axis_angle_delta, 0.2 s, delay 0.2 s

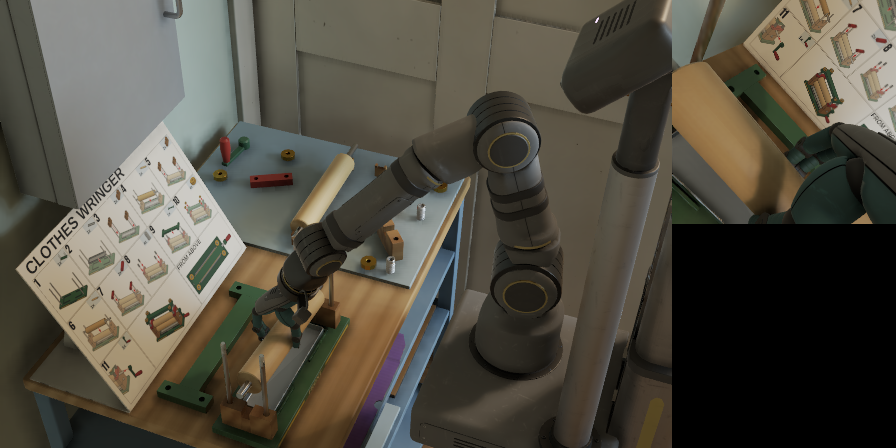R 406 144 91, -20 0 -98, 98 -2 -20, 35, tips 14 15 105, 18 62 106, 4 63 105. Base. Camera -86 1102 1249, 29 -70 -65, -93 -38 -1

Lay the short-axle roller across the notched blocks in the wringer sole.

position: 0.0 0.0 -0.7; rotation: -0.88 0.13 0.45 3.3; gripper: 2.1; thumb: 0.2 2.0 -0.4; index: -0.1 -1.4 -0.3; middle: 0.0 -0.9 -0.2
base: 0.0 0.0 0.0
